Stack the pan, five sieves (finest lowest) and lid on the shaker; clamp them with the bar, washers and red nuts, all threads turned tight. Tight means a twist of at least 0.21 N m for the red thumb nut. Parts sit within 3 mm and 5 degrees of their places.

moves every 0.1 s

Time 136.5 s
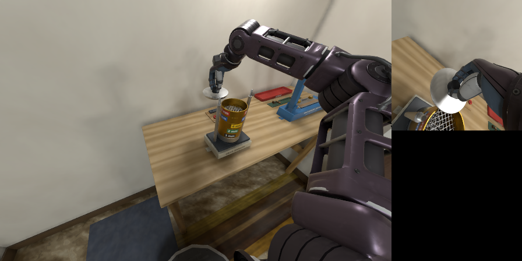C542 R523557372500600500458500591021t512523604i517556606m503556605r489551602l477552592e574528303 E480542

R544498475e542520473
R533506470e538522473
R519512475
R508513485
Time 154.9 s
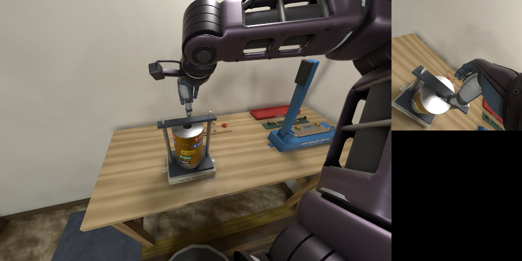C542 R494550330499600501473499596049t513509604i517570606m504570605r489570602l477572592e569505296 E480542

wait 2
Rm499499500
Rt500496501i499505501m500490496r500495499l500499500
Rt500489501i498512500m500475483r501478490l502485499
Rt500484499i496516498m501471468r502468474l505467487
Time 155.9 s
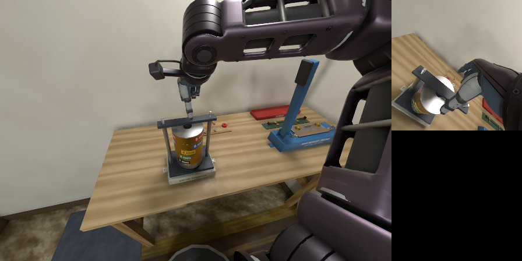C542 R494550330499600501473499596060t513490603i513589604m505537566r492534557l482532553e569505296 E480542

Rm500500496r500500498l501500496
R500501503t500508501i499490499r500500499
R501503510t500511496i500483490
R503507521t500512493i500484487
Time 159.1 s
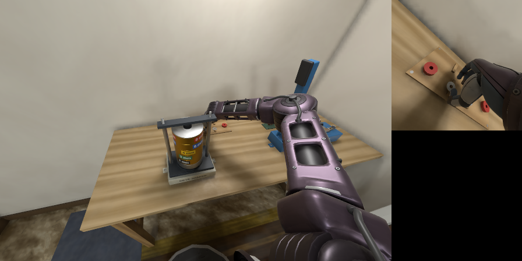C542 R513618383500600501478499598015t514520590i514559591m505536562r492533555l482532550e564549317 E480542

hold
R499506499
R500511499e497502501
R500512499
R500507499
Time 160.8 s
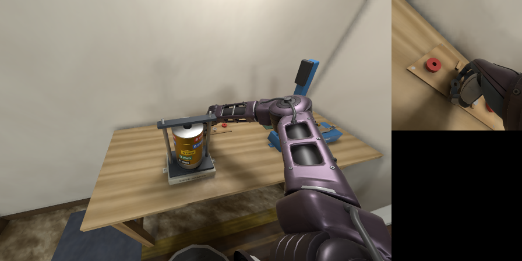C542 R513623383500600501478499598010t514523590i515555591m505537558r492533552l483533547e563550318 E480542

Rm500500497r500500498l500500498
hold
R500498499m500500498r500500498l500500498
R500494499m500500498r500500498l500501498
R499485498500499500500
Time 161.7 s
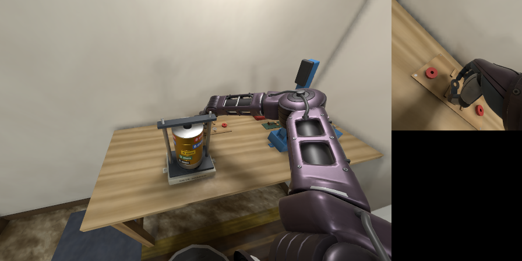C542 R510609381500600501468499595010t514523591i515554592m505537553r492534548l482534543e566544316 E480542

R481450479500485500500e507475492
R479450475500487500500r499501499e505476492
R479452472500491500500
R479454470499494500500
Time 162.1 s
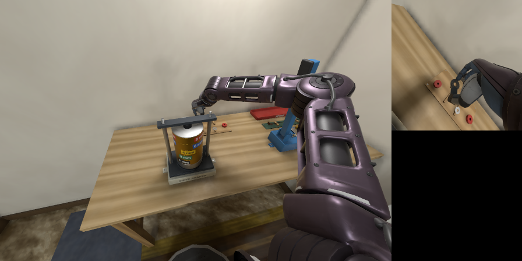C542 R502589372500600501452499588010t514523591i515554592m505538553r492535547l482535543e569534313 E480542

R479454469499496500500
R478456466
R477459464500499500500e495474491
R476464460500498500500
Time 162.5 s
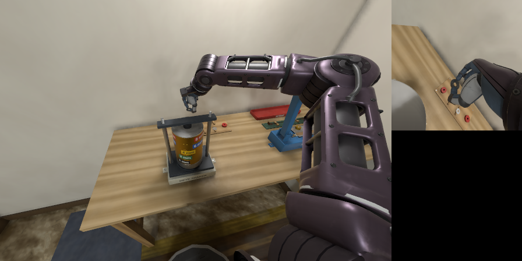C542 R494571359499600501449499586010t514523591i515554592m505538553r491535547l482535543e567525310 E480542

R476468457500495500500
R475472454499493500500
R476474452499492500500
R476478453500491500500e491481492
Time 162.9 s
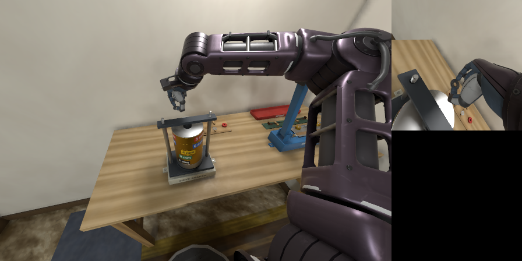C542 R484559341500600501442499581010t514523591i515554592m505538553r491535547l482535543e564516307 E480542

R478482457500491500500e491482492
R482489465500492500500
R489498477499494500500
R494502487
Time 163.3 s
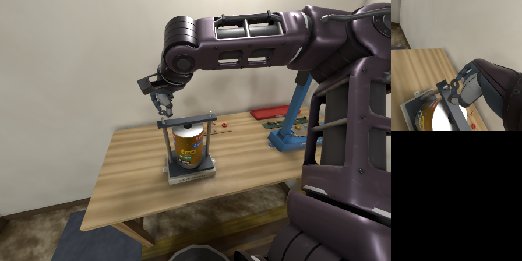C542 R477555327500600501433499574010t514523591i515554592m505538553r491535547l482535543e561511305 E480542

hold
hold
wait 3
R498501500
hold
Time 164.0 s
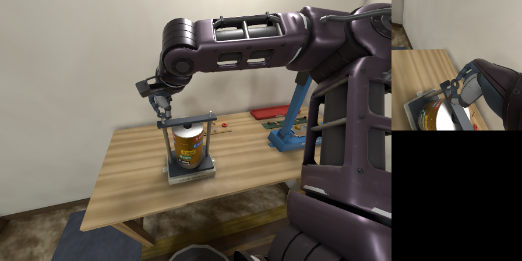C542 R477555326499600500432499574010t514523591i515554592m505538553r491535547l482535543e561511305 E480542

hold
hold
R500500499
R501501499
R501502499
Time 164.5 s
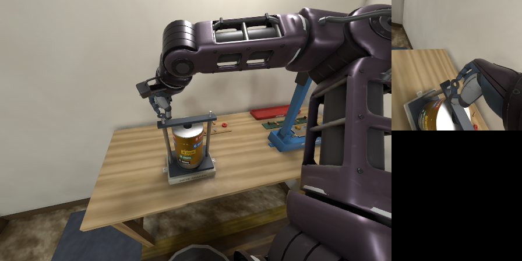C542 R477556326499600500432499574010t514523591i515554592m505538553r491535547l482535543e561511305 E480542

R500504499
R499506499
R499507499
R499508499
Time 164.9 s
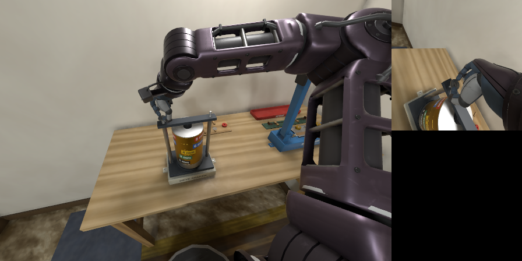C542 R477558326499600500432499574010t514523591i515554592m505538553r491535547l482535543e561512305 E480542

R499509499
R499509499
R499508498
hold
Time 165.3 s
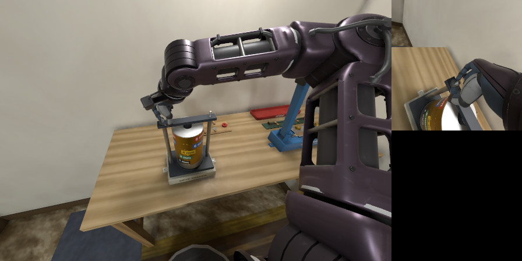C542 R477562326499600500432499574010t514523591i515554592m505538553r491535547l482535543e561513306 E480542

hold
R500500499
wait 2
R499500499
Rt500503499r500501500
Rt500501500i500499500
R499499499t500499500i500501500r500499500
R499498499t500496500i500503500r500499500
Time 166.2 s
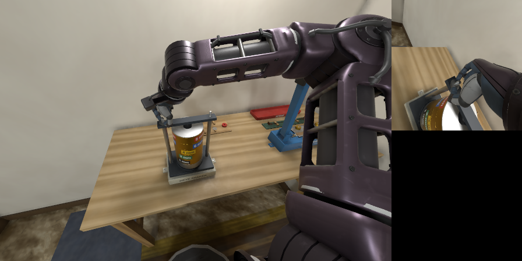C542 R477562326499600500432499574010t514523591i515554592m505538553r491535548l482535543e561514306 E480542

R499497499i500504500
R499492499t500498500m500499504r500500502l500499502
R499486499m500499506r500499505l500499504
R499480499i499501500m500499506
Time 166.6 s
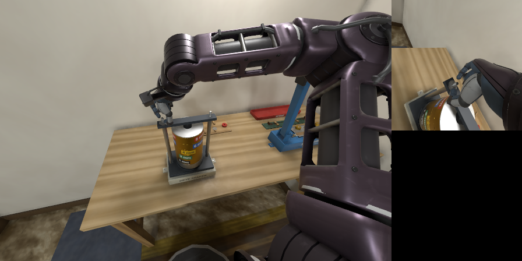C542 R477559326499600500432499574015t514520591i515558592m505537557r492534550l482534545e561513306 E480542

R500476499m500500505e501490493
R500478499r500500502l500500501
R499484499l500500501
Rm500500501r500500502l500500501
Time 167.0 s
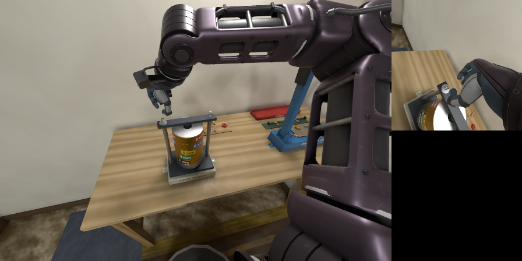C542 R477551326499600500432499574015t514520591i514559592m505536562r492534553l482533547e561510304 E480542

R499497499r500500502l500500501
Rl501500501
R499500499l501500501
hold
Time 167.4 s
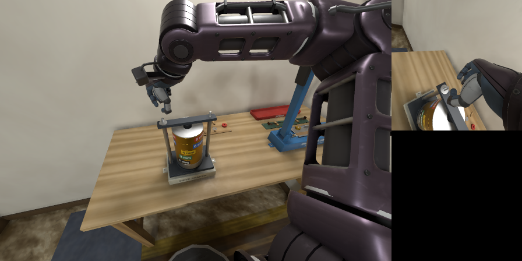C542 R477550326499600500432499574015t514520591i514559592m505536562r492533555l482533549e561510304 E480542

R501502503500499500500l500500501
R505505509500497500500
R510511518500495500500
R516517527500493500500l500499501
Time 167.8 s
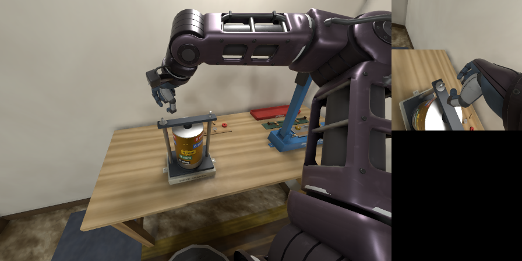C542 R480553331499600500429499570015t514520591i514559592m505536562r492533555l482533550e563513305 E480542

R520522534500492500500
R523525539501491500500
R524527541501491500500e516527506
R525527540500492500500e513525505
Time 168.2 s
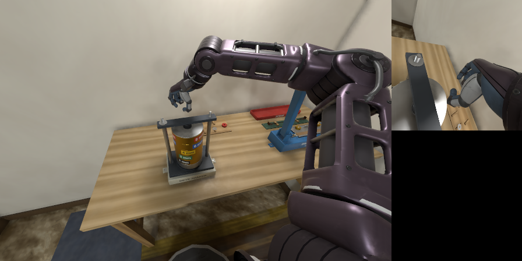C542 R489564347499600500421499561015t514520591i514559592m505536562r492533555l482532550e570524308 E480542

R526529539500493500500e511525505
R527531537501494500500e509525505
R527533535501494500500
R527535531501495500500
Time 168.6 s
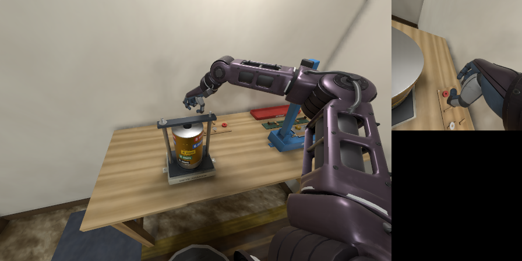C542 R501577362499600500416499554015t514520591i514559592m505536562r492533555l482532550e574534310 E480542

R527538529501495500500
R528540527501494499500
R528539526500494499500
R528540525500494500500
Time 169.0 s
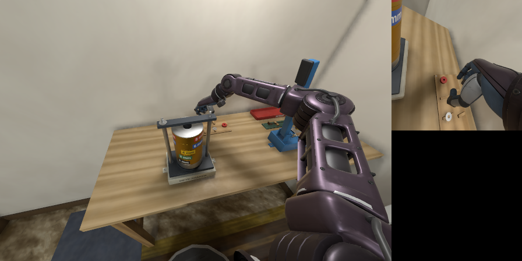C542 R512593374499600500412500547015t514520591i514559592m505536562r492533555l482532550e575545312 E480542

R528540525501494500500
R528541524501495500500e489524508
R526539522501495500500
R523536519501496499500
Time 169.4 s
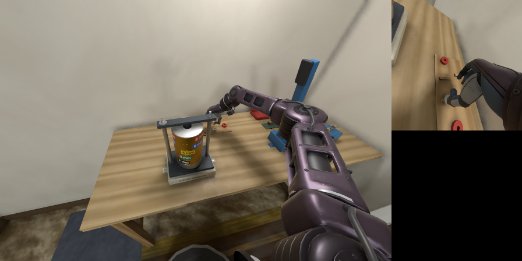C542 R524610383499600500408499540015t514520591i514559592m505536562r492533555l482532550e571555315 E480542

R517530514501497499500
R510523508
R504513503
R501505500
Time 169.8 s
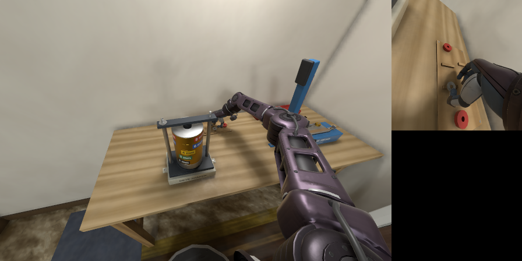C542 R528618387499600500408499538015t514520591i514559592m505536562r492533555l482532550e565562317 E480542

hold
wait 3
R500498498
hold
hold
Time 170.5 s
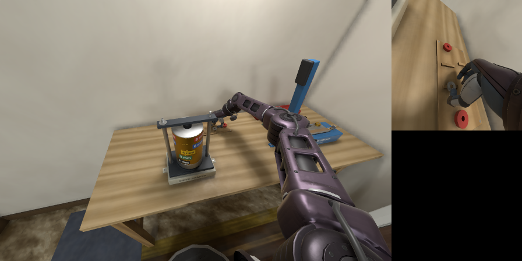C542 R528618387499600500408499538015t514520591i514559592m505536562r492533555l482532550e565562317 E480542

hold
R499505499
R499511499
R499511499
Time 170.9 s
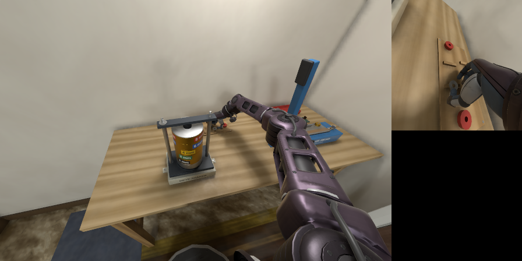C542 R528621387499600500408499538015t514520591i514559592m505536562r492533555l482532550e565564317 E480542

R500507499
R500503499
hold
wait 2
Rt500505500i500495500
